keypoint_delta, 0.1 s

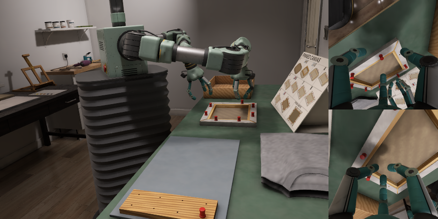R 349 356 1286, 0 100 2, -98 0 18, 24, tips 0 -20 146, 17 10 146, -17 10 146. L 176 348 1375, 34 94 4, 31 -15 94, 87, tips 0 52 147, 45 -26 146, -44 -25 147. Base. Camera 441, -2 29 96, 100 8 0

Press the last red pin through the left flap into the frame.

R474499428501500498492499499t500500500i501501501m500500500 L486508495501500504498501496t500500500i500500500m500500500 B500500500
